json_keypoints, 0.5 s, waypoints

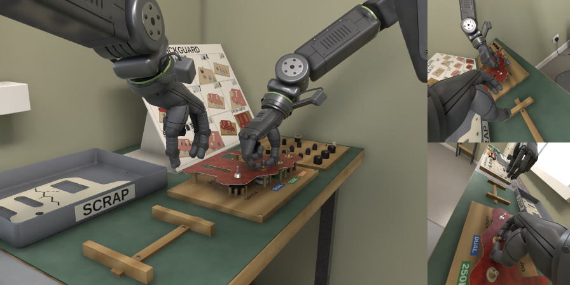R 439 -27 29, -15 3 -99, 8 100 1, 4, tips 14 27 90, 15 51 91, 6 36 60, -8 33 53, -18 33 48. L 383 178 108, 0 0 -100, -38 92 0, 40, tips 13 -13 104, 20 -66 105, 6 -65 105, -8 -34 56, -18 -33 50. Base. Camera -68 461 273, 78 -57 -26, -59 -81 1
{"right": {"points": [457.0, -30.8, 147.7, 437.6, -39.5, 29.0, 439.6, -15.5, 29.4], "thumb": [14.3, 26.9, 89.5], "index": [15.4, 51.1, 90.9], "middle": [5.7, 36.0, 60.3], "ring": [-8.1, 33.3, 53.4], "little": [-18.0, 32.9, 47.9]}, "left": {"points": [383.0, 178.1, 228.1, 371.2, 205.6, 108.1, 394.0, 150.3, 108.1], "thumb": [12.8, -13.1, 104.3], "index": [19.6, -65.7, 105.2], "middle": [5.5, -65.3, 104.9], "ring": [-7.9, -33.9, 55.6], "little": [-17.7, -32.6, 50.0]}, "base": [0.0, 0.0, 0.000]}

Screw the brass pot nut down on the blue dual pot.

{"right": {"points": [452.1, -14.4, 147.7, 448.1, -35.7, 28.9, 427.0, -16.9, 29.6], "thumb": [14.4, 25.1, 90.5], "index": [14.9, 54.5, 90.9], "middle": [5.7, 36.2, 61.4], "ring": [-8.1, 33.4, 55.1], "little": [-17.9, 32.9, 48.7]}, "left": {"points": [383.8, 177.9, 227.9, 372.3, 205.3, 107.9, 394.8, 150.4, 107.9], "thumb": [13.0, -12.8, 104.3], "index": [19.6, -65.1, 105.2], "middle": [5.0, -66.1, 104.9], "ring": [-8.7, -33.9, 55.8], "little": [-17.5, -32.6, 50.1]}, "base": [0.1, 0.0, 0.000]}
